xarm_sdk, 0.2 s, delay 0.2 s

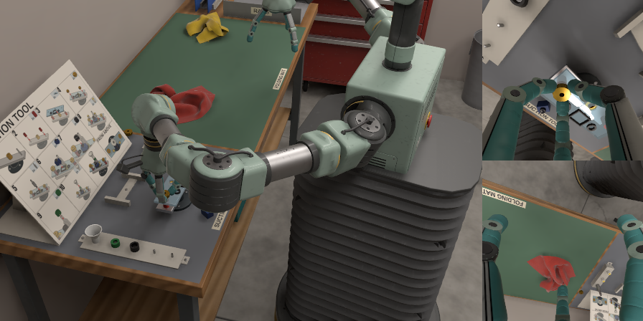R 410 -191 1058, 0 0 -100, 0 100 0, 142, tips 0 -82 147, 71 41 147, -71 41 147. L 457 383 884, 0 0 -100, 100 -4 0, 19, tips 0 16 146, 14 -9 146, -16 -9 146. Base. Camera -159 1190 1784, 35 -70 -63, -90 -45 0
right.set_servo_cartesian([409.7, -191.5, 1058.5, 180.0, -0.1, 180.0])
right.set_gripper_position(850)
right.move_thumb(0.0, -81.8, 146.7)
right.move_index(70.7, 40.8, 146.7)
right.move_middle(-70.7, 40.8, 146.7)
left.set_servo_cartesian([456.6, 383.1, 884.0, -179.7, -0.2, 87.9])
left.set_gripper_position(112)
left.move_thumb(0.0, 16.3, 146.3)
left.move_index(14.4, -9.2, 146.3)
left.move_middle(-16.4, -9.3, 146.1)
base.move(0.0, 0.0, 0.0)

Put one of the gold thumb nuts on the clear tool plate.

right.set_servo_cartesian([409.9, -191.2, 1058.4, 180.0, -0.2, 180.0])
left.set_servo_cartesian([456.9, 381.1, 883.5, -179.8, -0.2, 23.9])
left.set_gripper_position(24)
left.move_thumb(0.0, 9.1, 143.2)
left.move_index(4.8, -2.4, 141.2)
left.move_middle(-4.7, -4.4, 141.0)
base.move(0.1, 0.0, 0.0)
